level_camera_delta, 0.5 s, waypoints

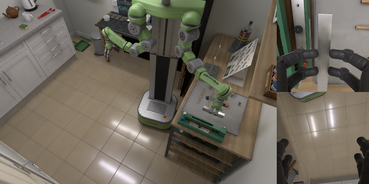R -314 1197 1434, 0 100 0, -61 0 -79, 126, tips 18 -74 147, 18 74 147, -18 74 147, -18 -74 147. L 529 1197 737, 1 100 0, 49 -1 87, 17, tips 19 17 129, 18 -15 129, -18 -15 130, -18 17 130. Base. Camera 1341, -3 79 62, 100 4 0

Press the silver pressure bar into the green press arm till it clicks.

R500500500500500500500r500500500 L415485440500500501485t500493496i500511494m500512494r500486493 B500500500
